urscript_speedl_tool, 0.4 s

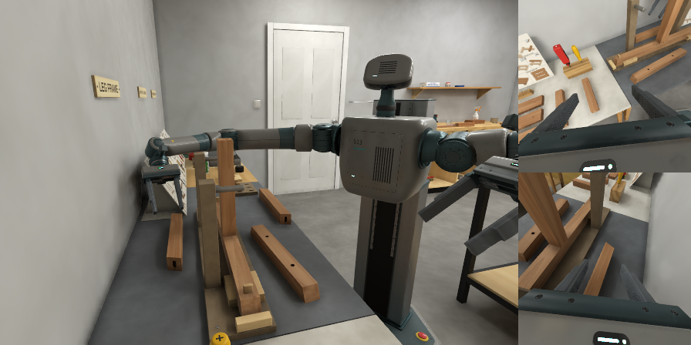R -318 365 899, 32 69 -65, -89 -1 -45, 77. L 341 233 464, -77 64 -2, 2 5 100, 128. Base. Camera 514, 0 26 97, 100 1 0

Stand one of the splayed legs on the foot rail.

speedl(in_tool([-0.092, -0.030, 0.056, 0.00, 0.00, 0.00]), a=5) # right
rq_move(102) # right
speedl(in_tool([0.000, 0.000, 0.000, 0.00, 0.00, 0.00]), a=5) # left
rq_move(0) # left
set_base([0.000, 0.000, 0.000])
